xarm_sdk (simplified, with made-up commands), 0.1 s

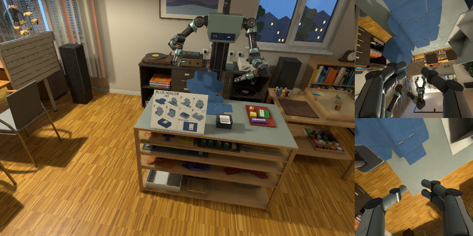R 437 -387 1142, 14 -7 -99, 87 -47 15, 30, tips 0 -24 146, 12 23 146, -12 23 147. L 530 146 1086, -16 -83 -53, 93 -30 19, 30, tips 0 24 146, 12 -23 147, -12 -23 146. Base. Camera 2264 -111 1754, -83 -12 -54, -16 99 3
right.set_servo_cartesian([436.7, -387.5, 1142.3, 171.2, -0.2, 61.9])
right.set_gripper_position(201)
right.move_thumb(0.0, -23.8, 145.7)
right.move_index(11.5, 23.1, 146.4)
right.move_middle(-11.5, 22.9, 146.8)
left.set_servo_cartesian([530.1, 146.3, 1085.7, 159.8, 55.9, 55.2])
left.set_gripper_position(202)
left.move_thumb(0.0, 23.9, 145.5)
left.move_index(11.5, -23.5, 146.6)
left.move_middle(-11.5, -23.0, 146.5)
base.move(0.0, 0.0, 0.0)

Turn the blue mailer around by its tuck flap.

right.set_servo_cartesian([431.2, -385.9, 1145.3, 170.8, -0.1, 62.0])
right.set_gripper_position(200)
right.move_thumb(0.0, -23.4, 145.6)
right.move_index(11.5, 22.7, 146.3)
right.move_middle(-11.5, 22.5, 146.7)
left.set_servo_cartesian([524.6, 147.9, 1088.2, 159.4, 55.8, 54.8])
left.set_gripper_position(205)
left.move_middle(-11.5, -23.2, 146.4)
base.move(-34.6, 0.2, 4.7)
